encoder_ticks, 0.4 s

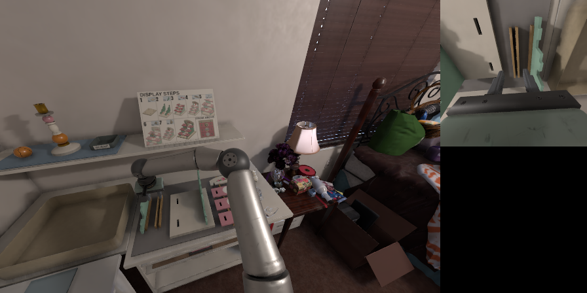R joints 10 55 68 88 -65 67 -110, 584 293 166, 23 2 -97, 1 100 3, 40. Torso joints 467. Camera 19 125 743, 83 -24 -51, -28 -96 0
2159,2672,2821,3049,1313,2810,800,40,467

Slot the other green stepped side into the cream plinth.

1994,2773,2781,2798,1337,2911,723,40,467
